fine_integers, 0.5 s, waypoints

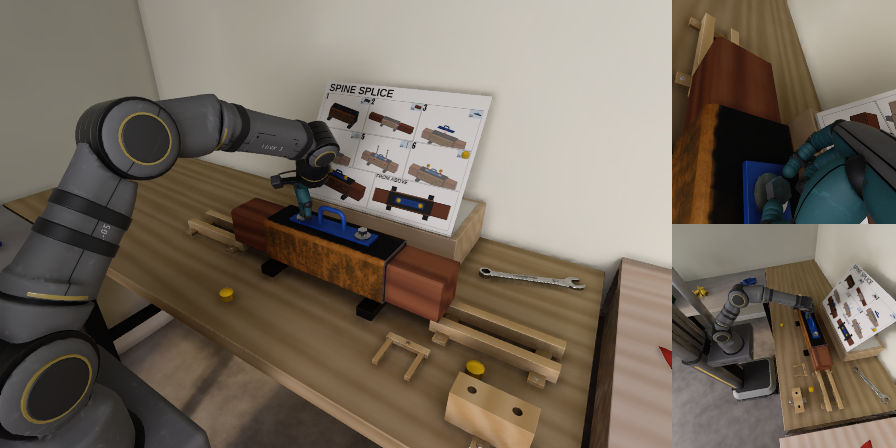R 597 72 953, 0 -2 -100, 64 77 -1, 13, tips 14 21 90, 14 58 92, 6 37 62. Base. Camera 17 -418 1348, 72 50 -48, 57 -82 -2
59741,7225,95341,10661,29531,-244,1340,1394,2126,9049,1429,5771,9197,571,3681,6156,0,0,0

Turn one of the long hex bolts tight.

59709,7169,95297,8589,30235,-13,1164,1395,2330,9049,1432,5575,9198,471,3680,6251,3,-8,-2
